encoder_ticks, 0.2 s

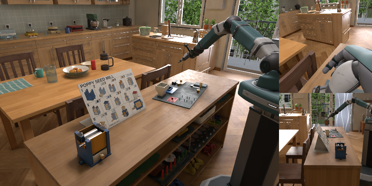R joints 95 58 71 -4 63, 24 -794 1033, 49 -54 -69, -77 -63 -5, 21, tips 15 22 124, 15 72 125, 6 43 74. Torso joints 739. Base. Camera 972 569 1474, -35 -84 -42, -92 38 1
3132,2711,2860,2001,2764,21,15,22,124,15,72,125,6,43,74,739,0,0,2048

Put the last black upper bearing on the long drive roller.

3132,2710,2861,2001,2764,21,15,21,124,15,72,125,6,43,73,739,0,0,2049
